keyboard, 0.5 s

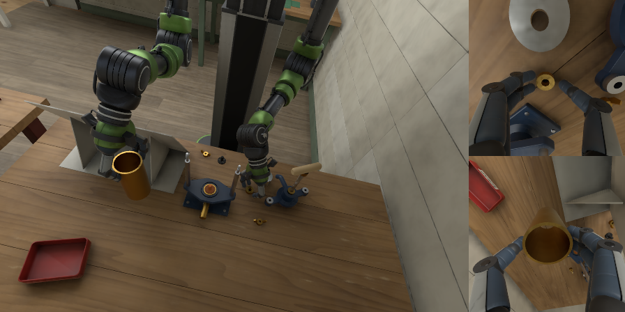R -199 493 325, 0 100 0, 39 0 92, 61, tips 0 -40 145, 12 38 146, -12 39 147. L 165 721 411, 0 100 0, 52 0 -85, 36, tips 0 28 146, 12 -26 147, -12 -26 147. Base. Camera 742, 11 79 61, 99 -14 0

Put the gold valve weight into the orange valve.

R> x15 L> f1 x10 thumb 0 -5 0 index 0 5 0 middle 0 5 0
